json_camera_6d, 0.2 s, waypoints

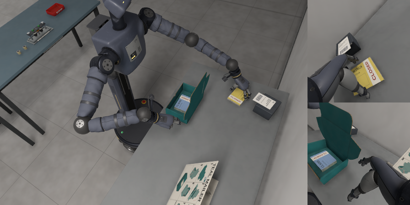R 85 105 1265, 16 25 96, 97 12 -19, 96, tips 15 -12 123, 24 106 124, 6 106 125, -10 40 66, -22 39 59. L 567 -58 1460, 9 56 82, -73 -52 44, 96, tips 15 12 123, 24 -106 124, 6 -106 125, -10 -40 66, -21 -39 59. Base. Camera 1255, -10 -57 -82
{"right": {"position": [0.085, 0.105, 1.265], "rotation": [0.159, -0.961, 0.225, 0.975, 0.117, -0.190], "gripper": 0.096, "thumb": [0.015, -0.012, 0.123], "index": [0.024, 0.106, 0.124], "middle": [0.006, 0.106, 0.125], "ring": [-0.010, 0.040, 0.066], "little": [-0.022, 0.039, 0.059]}, "left": {"position": [0.567, -0.058, 1.460], "rotation": [-0.678, 0.641, -0.360, -0.729, -0.524, 0.439], "gripper": 0.096, "thumb": [0.015, 0.012, 0.123], "index": [0.024, -0.106, 0.124], "middle": [0.006, -0.106, 0.125], "ring": [-0.010, -0.040, 0.066], "little": [-0.021, -0.039, 0.059]}, "base": [0.000, 0.000, 0.000]}

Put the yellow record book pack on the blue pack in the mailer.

{"right": {"position": [0.085, 0.105, 1.265], "rotation": [0.159, -0.961, 0.226, 0.975, 0.116, -0.190], "gripper": 0.096, "thumb": [0.014, -0.013, 0.123], "index": [0.024, 0.105, 0.124], "middle": [0.006, 0.106, 0.125], "ring": [-0.010, 0.040, 0.066], "little": [-0.021, 0.038, 0.059]}, "left": {"position": [0.568, -0.048, 1.475], "rotation": [-0.677, 0.642, -0.360, -0.730, -0.522, 0.441], "gripper": 0.096, "thumb": [0.015, 0.012, 0.123], "index": [0.024, -0.106, 0.124], "middle": [0.006, -0.107, 0.125], "ring": [-0.010, -0.040, 0.066], "little": [-0.021, -0.039, 0.059]}, "base": [0.000, 0.000, 0.000]}
